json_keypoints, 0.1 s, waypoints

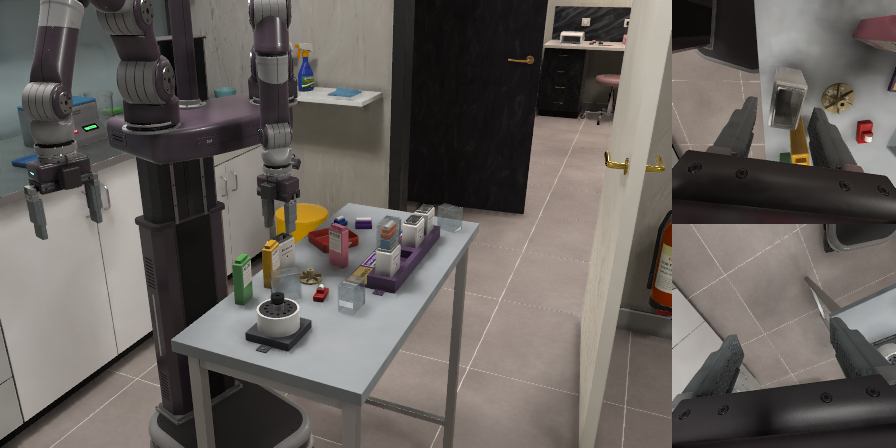R 245 -496 262, 0 0 -100, 0 100 0, 94. L 274 -3 117, 0 1 -100, 99 12 0, 56. Base. Camera 1335 -962 696, -62 68 -38, 74 67 -1
{"right": {"points": [245.5, -496.6, 382.2, 245.2, -553.4, 262.1, 245.2, -439.4, 262.4]}, "left": {"points": [273.9, -3.6, 236.6, 311.5, 1.9, 116.6, 236.0, -7.2, 116.6]}, "base": [0.0, 0.0, 0.000]}

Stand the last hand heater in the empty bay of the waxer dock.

{"right": {"points": [245.2, -496.1, 382.5, 245.1, -553.0, 262.4, 245.1, -439.0, 262.6]}, "left": {"points": [274.4, -4.8, 236.0, 312.2, 0.2, 116.0, 236.7, -9.0, 116.0]}, "base": [0.0, -0.1, 0.000]}
